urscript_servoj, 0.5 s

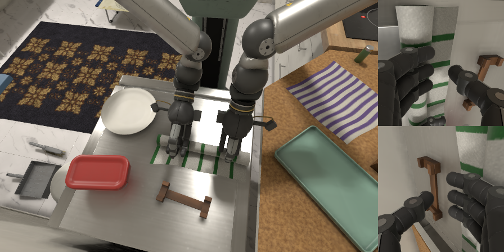R joints 114 7 -129 112 -67 -43 23, 635 -80 908, 82 -9 -57, -56 8 -82, 16, tips 0 -18 145, 23 15 146, 0 15 147, -23 16 146. L joints 115 21 -118 102 -59 -6 -17, 626 78 915, 43 -5 -90, 89 -11 44, 16, tips 0 18 145, 23 -16 147, 0 -16 147, -23 -16 147. Torso joints 654. Camera 849 3 1465, -48 -8 -88, -12 99 -2
servoj([1.9898, 0.1245, -2.2596, 1.9494, -1.1632, -0.7522, 0.3992]) # right
rq_move(223) # right
set_thumb([0.000, -0.018, 0.145]) # right
set_index([0.023, 0.015, 0.146]) # right
set_middle([0.000, 0.015, 0.147]) # right
set_ring([-0.023, 0.016, 0.146]) # right
servoj([1.9986, 0.3701, -2.0646, 1.7763, -1.0311, -0.1105, -0.3005]) # left
rq_move(222) # left
set_thumb([0.000, 0.018, 0.145]) # left
set_index([0.023, -0.016, 0.147]) # left
set_middle([0.000, -0.016, 0.147]) # left
set_ring([-0.023, -0.016, 0.147]) # left
set_torso([0.654])

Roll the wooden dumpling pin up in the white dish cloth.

servoj([1.9862, 0.1275, -2.2642, 1.9411, -1.1493, -0.7563, 0.3835]) # right
rq_move(221) # right
set_index([0.023, 0.017, 0.147]) # right
set_middle([0.000, 0.017, 0.147]) # right
set_ring([-0.023, 0.018, 0.147]) # right
servoj([1.9985, 0.3709, -2.0649, 1.7759, -1.0301, -0.1124, -0.3016]) # left
rq_move(221) # left
set_thumb([0.000, 0.017, 0.145]) # left
